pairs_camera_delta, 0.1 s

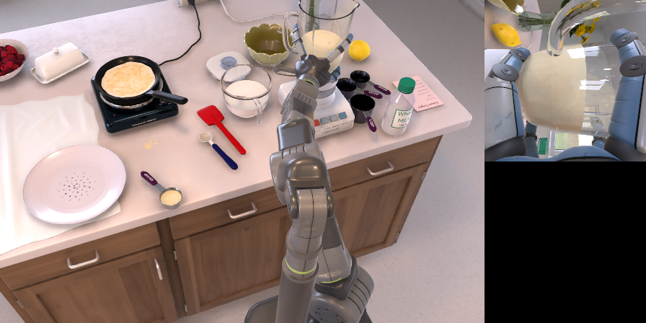R 223 -312 1420, 33 -71 62, 66 -30 -69, 150, tips 0 -78 148, 95 -11 140, -9 90 142, -73 -5 146. Camera 1119, 0 -65 -76

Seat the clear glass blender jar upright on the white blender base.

position x=+0 y=-3 z=-4 rotation rx=+0.6 ry=-0.1 rz=+0.1 grip=-13 thumb thumb_x=+0 thumb_y=+13 thumb_z=+2 index index_x=-23 index_y=+11 index_z=+9 middle middle_x=+9 middle_y=-23 middle_z=+6 ring ring_x=+44 ring_y=+4 ring_z=-2
